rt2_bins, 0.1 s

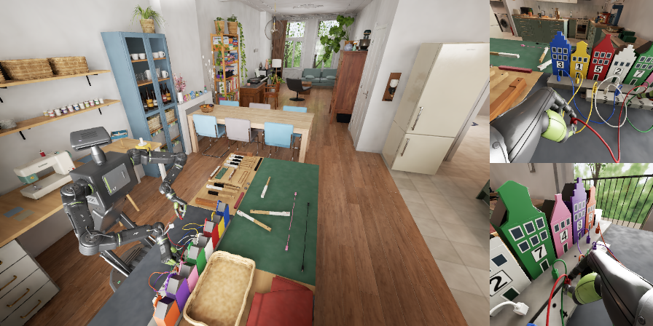R 623 -202 49, 60 19 -78, 32 -95 1, 1, tips 16 35 124, 16 57 126, 7 46 62, -10 43 56, -22 42 51. L 467 56 99, 25 -57 -78, -91 -41 1, 1, tips 8 -35 124, 16 -56 126, 7 -45 62, -11 -43 56, -22 -42 51. Base. Camera 1184 -753 1077, -27 82 -51, 95 30 -2

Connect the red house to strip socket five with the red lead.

0 129 128 129 128 128 128 255 128 128 128 128 128 128 128 128 128 128 128 128 128 128 128 128 128 128 128 128 128 255 128 128 128 128 128 128 128 128 128 128 128 128 128 128 128 128 128 128
